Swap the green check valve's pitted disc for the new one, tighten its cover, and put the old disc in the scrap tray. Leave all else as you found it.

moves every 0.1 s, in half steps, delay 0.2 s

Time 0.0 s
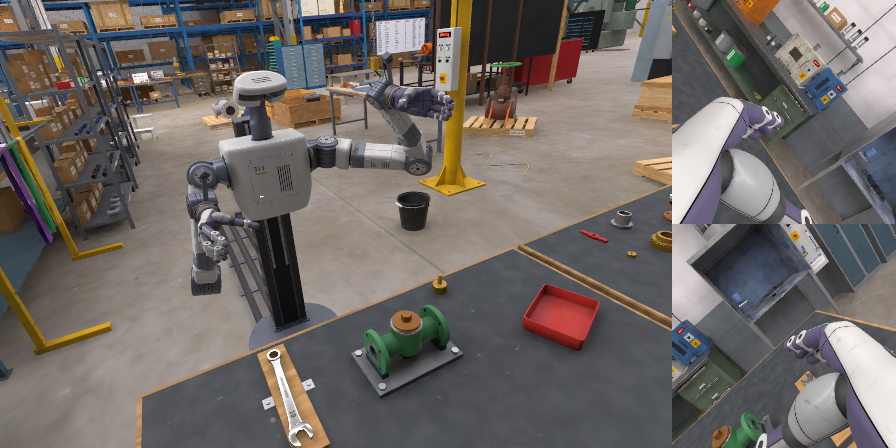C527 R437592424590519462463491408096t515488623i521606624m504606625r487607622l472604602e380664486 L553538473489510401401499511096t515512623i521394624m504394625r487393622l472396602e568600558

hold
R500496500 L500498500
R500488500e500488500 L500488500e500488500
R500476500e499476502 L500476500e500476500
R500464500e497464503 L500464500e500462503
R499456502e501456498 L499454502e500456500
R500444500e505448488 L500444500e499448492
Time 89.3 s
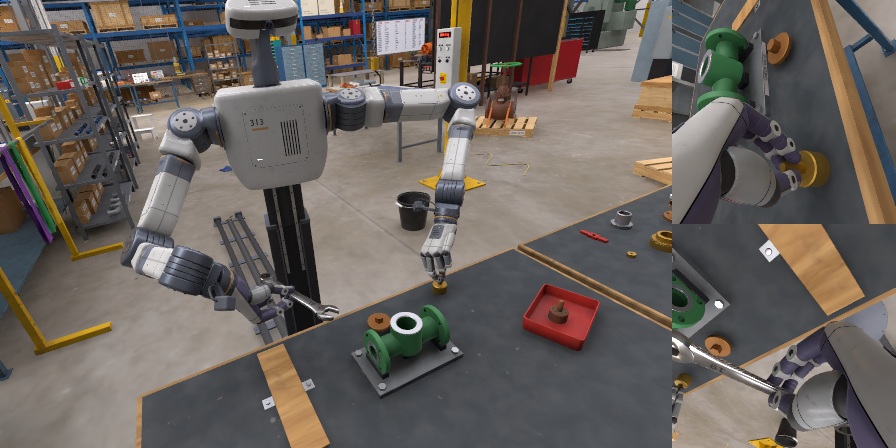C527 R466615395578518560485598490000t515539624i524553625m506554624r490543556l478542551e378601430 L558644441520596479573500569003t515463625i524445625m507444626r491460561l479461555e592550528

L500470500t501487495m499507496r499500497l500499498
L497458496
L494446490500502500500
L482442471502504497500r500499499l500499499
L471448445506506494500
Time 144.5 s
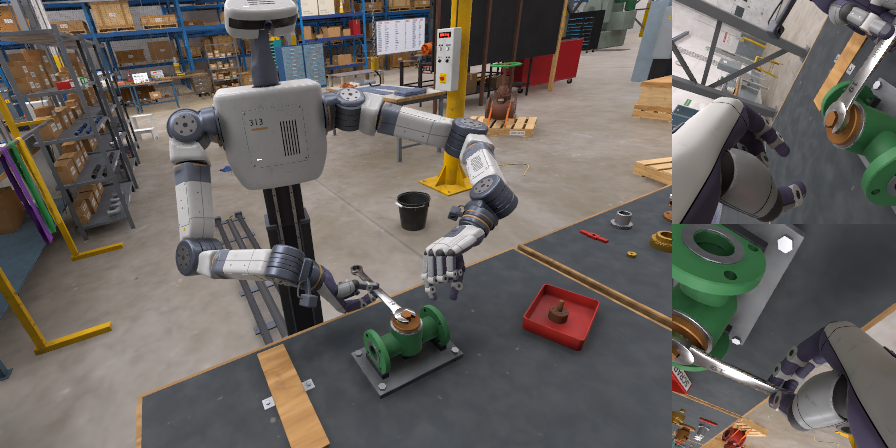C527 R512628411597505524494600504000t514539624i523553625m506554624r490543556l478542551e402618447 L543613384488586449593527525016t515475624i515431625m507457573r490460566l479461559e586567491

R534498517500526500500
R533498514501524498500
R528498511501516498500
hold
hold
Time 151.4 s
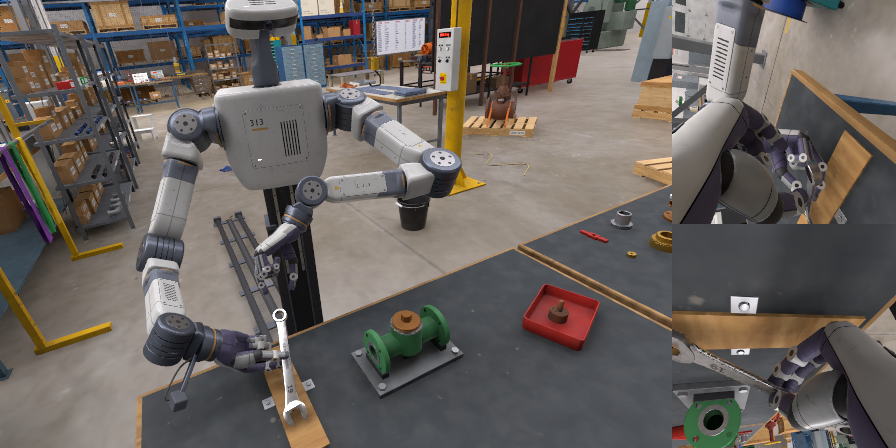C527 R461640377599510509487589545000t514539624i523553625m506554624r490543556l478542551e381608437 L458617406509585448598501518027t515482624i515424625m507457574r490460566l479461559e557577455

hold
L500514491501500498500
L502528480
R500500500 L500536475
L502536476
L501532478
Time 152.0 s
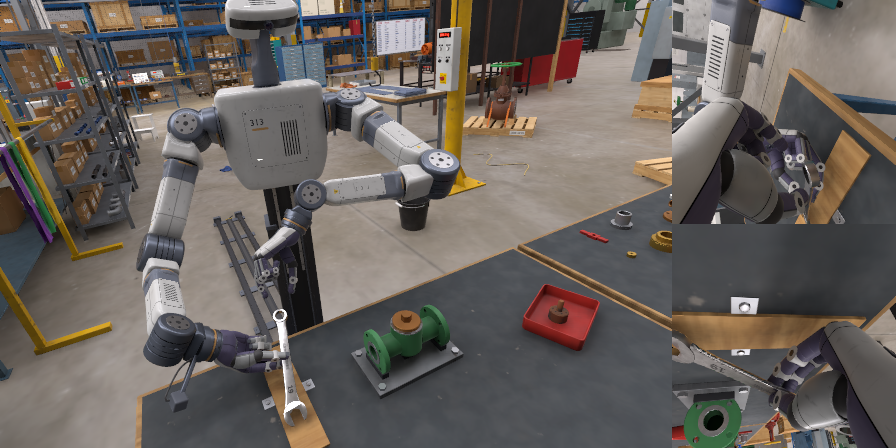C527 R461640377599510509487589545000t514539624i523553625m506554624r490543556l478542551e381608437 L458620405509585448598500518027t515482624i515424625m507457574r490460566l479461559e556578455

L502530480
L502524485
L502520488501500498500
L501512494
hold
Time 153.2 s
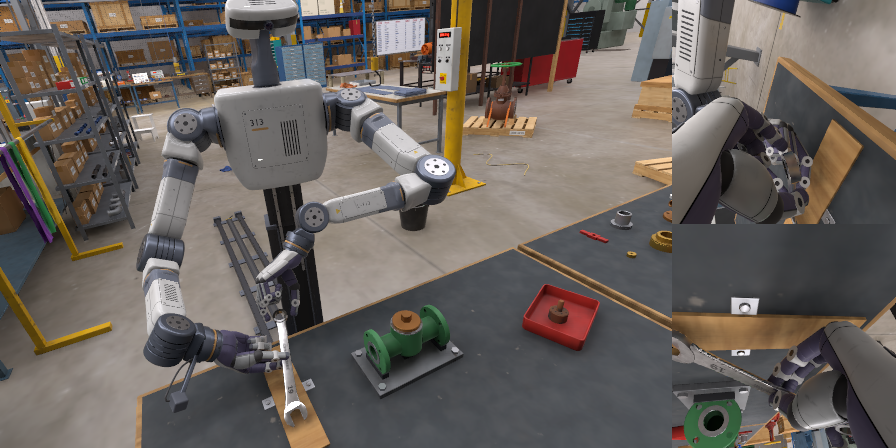C527 R461640377599510509487589545000t514539624i523553625m506554624r490543556l478542551e381608437 L458629398510585448598499518027t515482624i515425625m507457574r490460566l479461559e554581455

Lt500496500i500506500
Lt500496500i500506500
Li501506500
Lt500496500i501506500
Lt500499500i500503499
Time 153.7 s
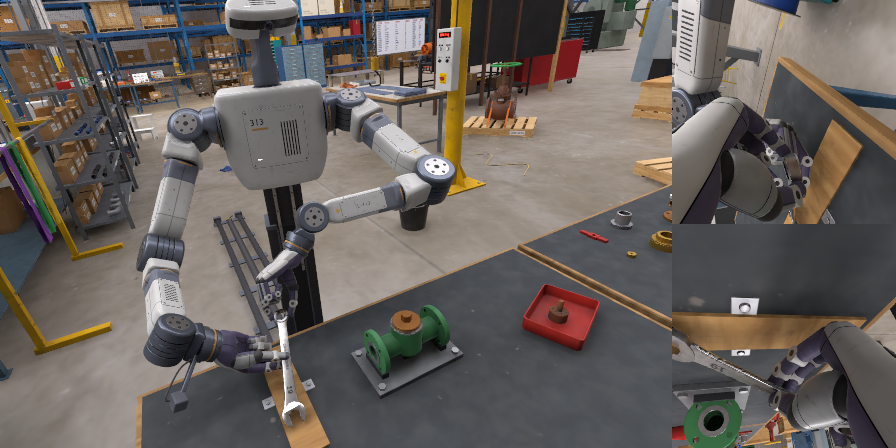C527 R461640377599510508487589545000t514539624i523553625m506554624r490543556l478542551e381608437 L458629398510585448598499518014t515475624i515434626m507457574r490460566l479461559e554581455

Lt501488497i502513496m500500499r500500499l500500499
Lt502477493i504523491m500500497r500500497l500500497
Lt503469489i505530487
Lm500500497r500500497l501499497
Li504530486m500500497r500500497
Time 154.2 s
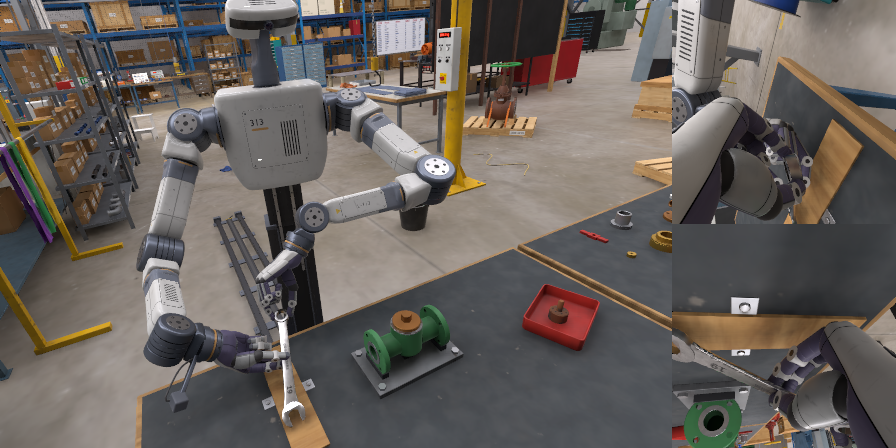C527 R461640377599510508487589545000t514539624i523553625m506554624r490543556l478542551e381608437 L458629398510585448598499518011t516473624i517437625m507457571r490460563l479461557e554581455

Lt503470488m500500497l501499498
Lm500500497r500500497l500500498
hold
Lm500500497r500499497l500500498
R500500500t506535481i496480490m499485491
Rt502513495i499493497m500495497
R497500501t500499500i501501500m500501500 Lm500499498r500499499l500499499
R496498500t500497500i501503500m500503500
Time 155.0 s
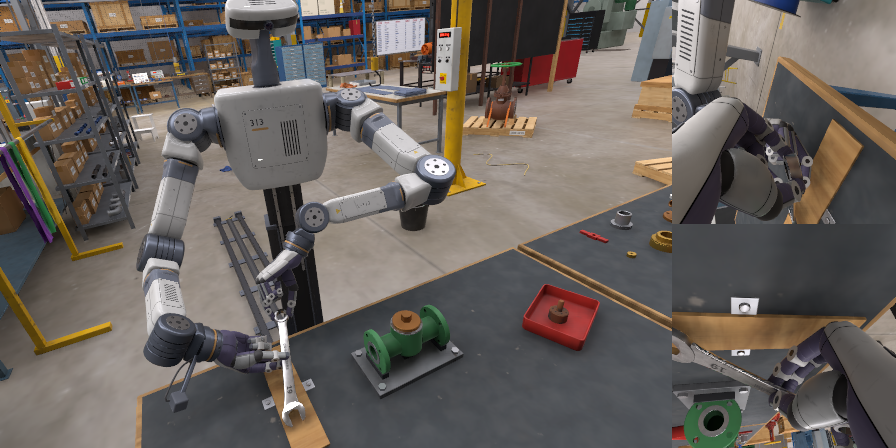C527 R461641377599510508487589545000t514539624i522553625m506555625r490543556l478542551e381608437 L458629398510585448598499518011t516472624i517437625m507456565r490459557l479460552e554581455

R492498498t500495500i500504500m500504500
R479496497t501483500i499517499m500517500r500498503l500499504 Lt504470489m500499499r499499499l500499499
R463494497t501482500i500522498m500522499r500499503l500499503
R446490498i500515500m500513500r500498506l501498506
R440482496i500505500m500503500r500499504l501500503e460486503 L499500497
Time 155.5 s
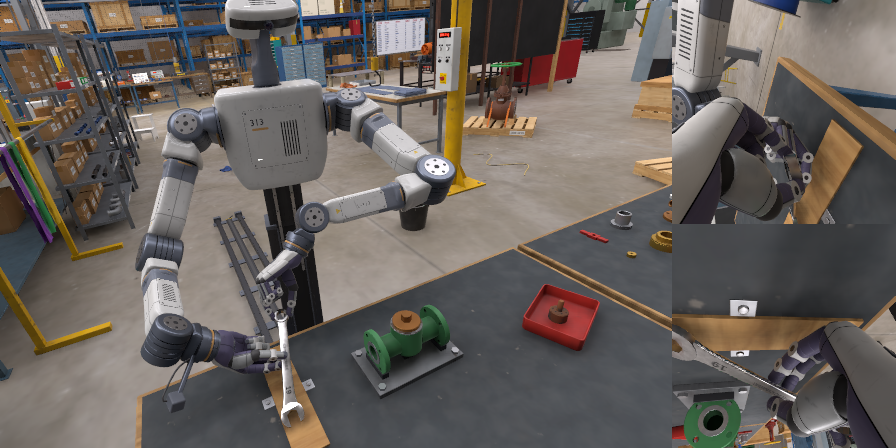C527 R458640376599510508487589544025t515527624i524566625m506568625r490542558l478541553e378608437 L458629398510585448598499518012t516473624i517437625m507455563r490458556l478458551e554581455

R435468493i500499501m500498501l500500503 L497510496498498499500
R435458493r500500502l500500502 L495520493497494501500
R439454494r500500502 L491530491497492501500
R446456495r500500502 L491534488497490501500
R455460495r500500502l501500501 L489540487497490498500
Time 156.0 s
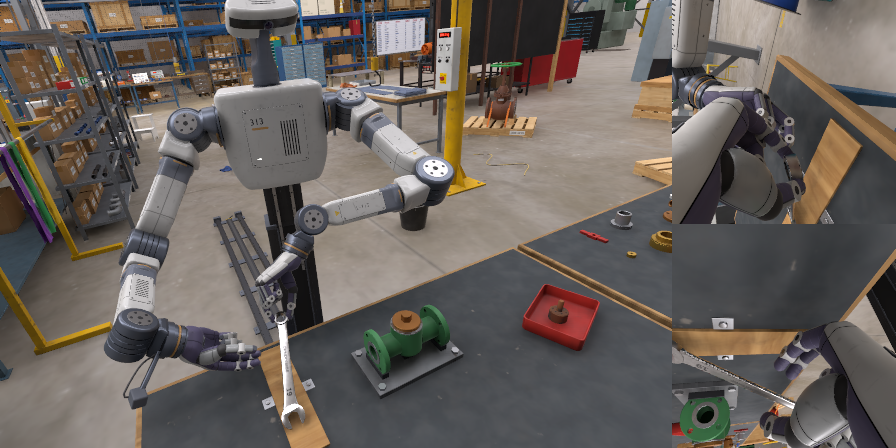C527 R444634375599510508487589544042t515518624i524576625m506575625r490541563l478540558e370605438 L458631398511585448598499519012t516473624i517437625m507455562r490458556l478458551e553583455

R463468497 L489542487497490498500
R478480499 L489540487497490498500
Rr500499501 L489536487497490498500
L490534490497490501500
Rl500499500 L490532490497492501500e478520502
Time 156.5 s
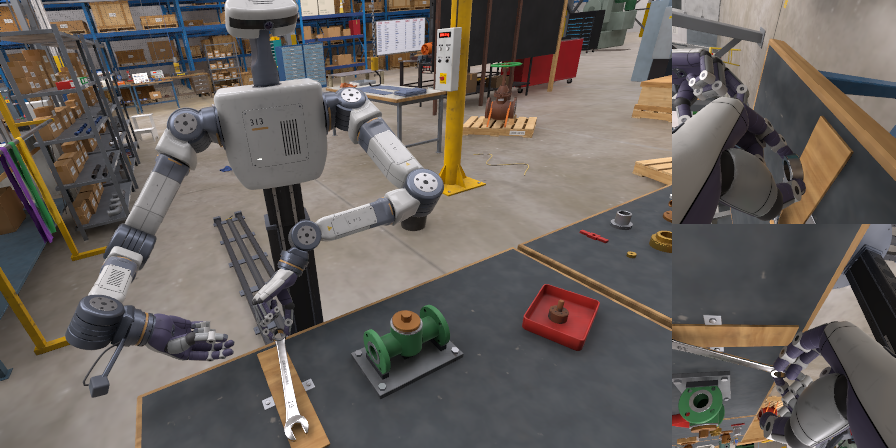C527 R433625375599510508487589545042t515518624i524575625m506575625r490541566l479540559e363602438 L455641394516583447596499528012t516473624i517437625m507455562r490458556l478458551e547591456

L491528492498494499500
L491524492500494500500
L491522495500494500500
L492520493500494500500
L493516496500496500500t505470488r500499500
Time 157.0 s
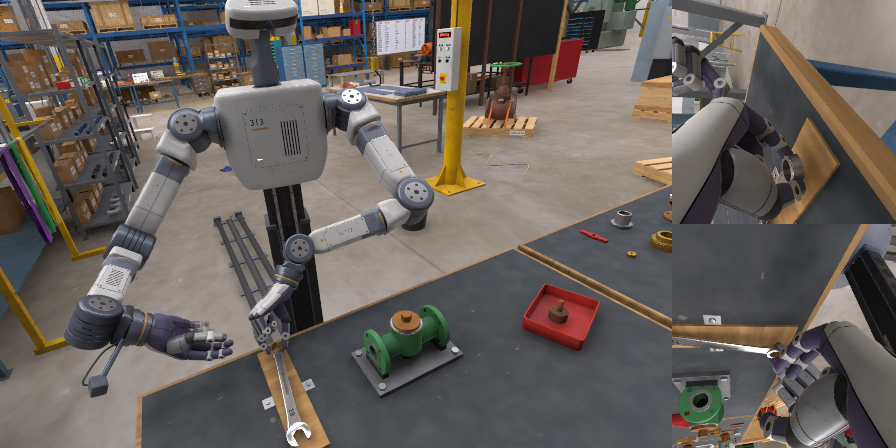C527 R433625375599510509487589545042t515518624i524575625m506575625r490540566l479539559e363602438 L453649392520582447594500535012t516473624i517437625m507455562r490458556l478458551e540597457

L496514495500496500500
L497508498
hold
hold
hold
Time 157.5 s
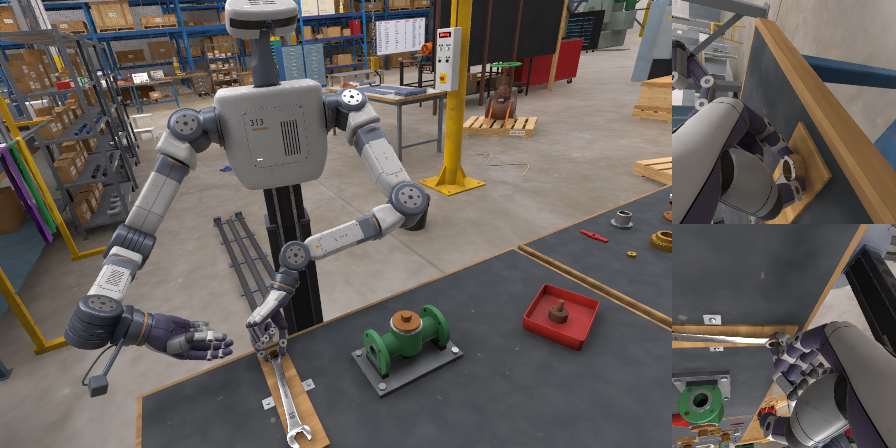C527 R433625375599510509487589544042t515518624i524575625m506575625r490540566l479539559e363602438 L452652391522582447593500537012t516473624i516437625m507455562r490457556l478458551e538599458

L500502500t502484496i501515495
Lt500499500i500500501
L500500500t500502500i500498500
L502496501t501504500i501497500
L498482508t500509499i501490499m500500502r500501502l500501501
L494464515t499519499i500478499m500501506r500502504l501502505
L490448522t499514500i499482500r500501503l500501503
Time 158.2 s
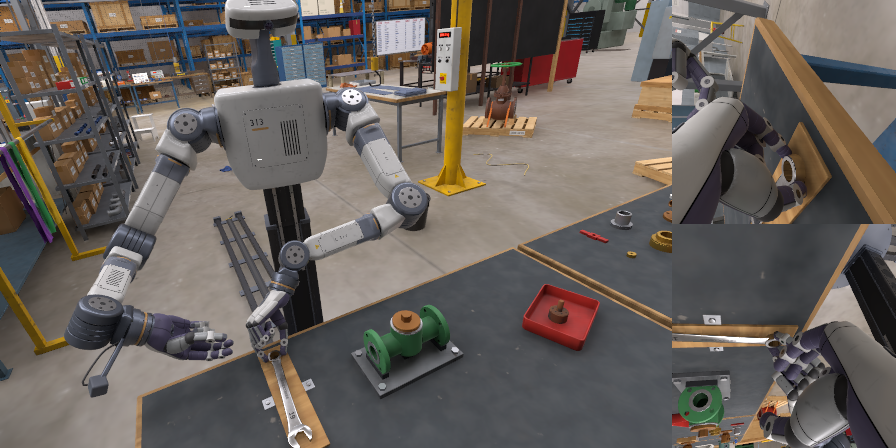C527 R433625375599510509487589545042t515518624i524575625m506575625r490540566l479539559e363602438 L452651391522582447593499537018t516477624i516433626m507455562r490457556l478458551e538598458

L490440526i499490500m499500506r500501506l501501505
L488430530m499500505l501501504
L488422530m500501505r500501505
L488420530r500500502l500500502e501472478
L486424529r500500502
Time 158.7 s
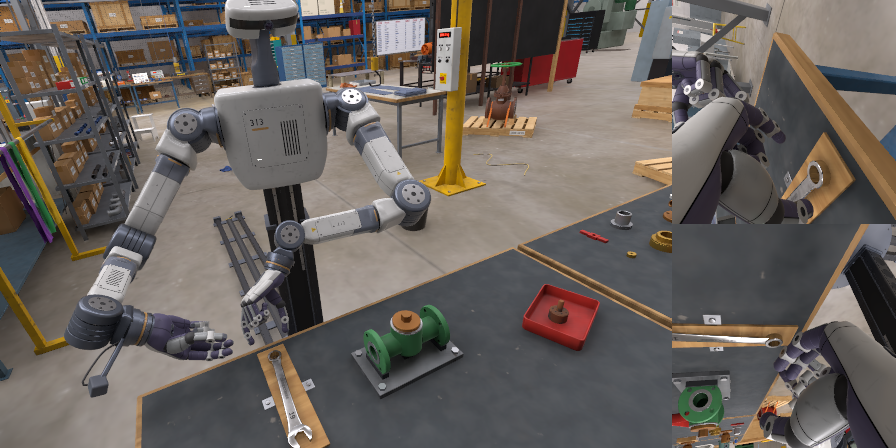C527 R433625375599510509487589545042t515518624i524575625m506575625r490540566l479539559e363602438 L449637397522582447593500537043t515493624i515414625m506456572r490460564l479461558e540595455

L488430525m500500501l500500501
L489436524
L492448518
L494458515
L497474510
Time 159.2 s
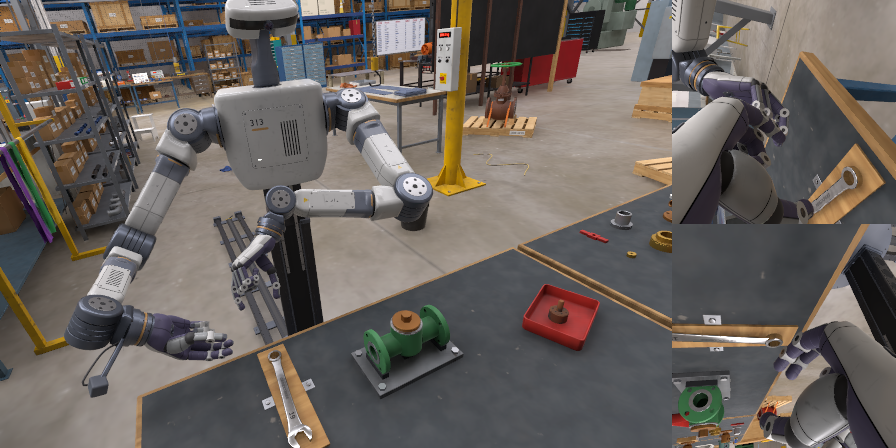C527 R433625375599510509487589545042t515518624i524575625m506575625r490540566l479539559e363602438 L446619404522582447593500537042t515493624i515414625m506457574r490460566l479461559e539589451

hold
hold
hold
hold
hold
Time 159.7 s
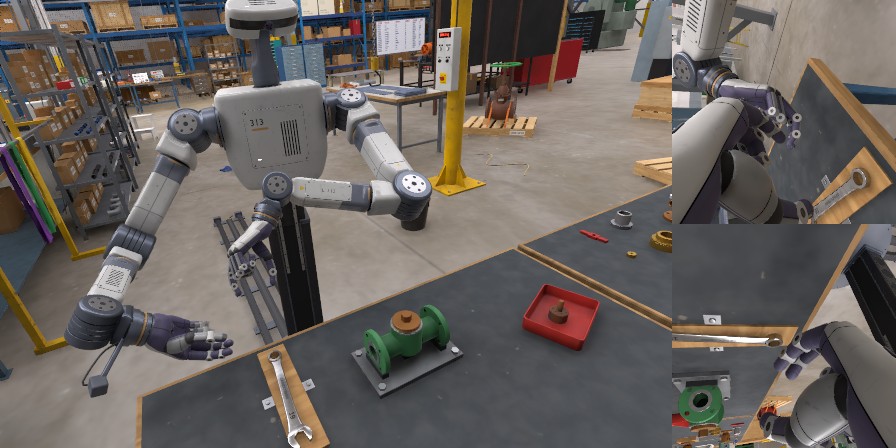C527 R433625375599510509487589545042t515518624i524575625m506575625r490540566l479539559e363602438 L446615406522582447593500537042t515493624i515414625m506457574r490460566l479461559e538588450

hold
hold
hold
hold
hold
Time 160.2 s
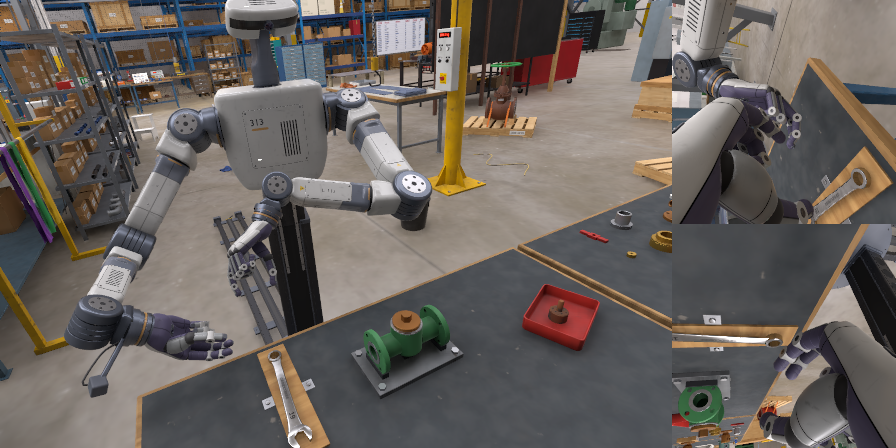C527 R433625375599510509487589545042t515518624i524575625m506575625r490540566l479539559e363602438 L446615406522582447593500537042t515493624i515414625m506457574r490460566l479461559e538588450

hold
hold
hold
hold
hold
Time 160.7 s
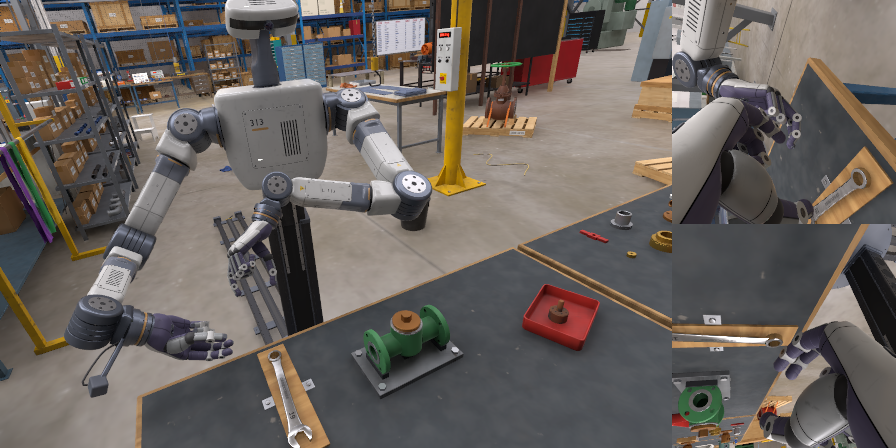C527 R433625375599510509487589545042t515518624i524575625m506575625r490540566l479539559e363602438 L446615406522582447593500537042t515493624i515414625m506457574r490460566l479461559e538588450

done
